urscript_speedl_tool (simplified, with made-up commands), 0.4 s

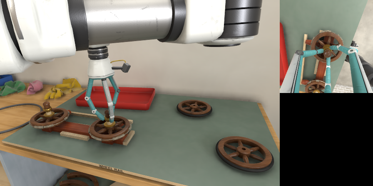R -129 313 566, 0 100 0, -61 0 -79, 24, tips 0 -16 198, 25 5 200, -6 13 197. Base. Camera 415, -2 38 92, 100 6 0

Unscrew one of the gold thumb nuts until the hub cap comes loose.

speedl(in_tool([0.001, -0.001, 0.000, -0.01, -0.01, -0.02]), a=5)
rq_move(242)
set_thumb([0.000, 0.000, 0.000])
set_index([-0.003, 0.008, -0.002])
set_middle([-0.002, -0.003, 0.000])
set_base([0.000, 0.000, 0.000])
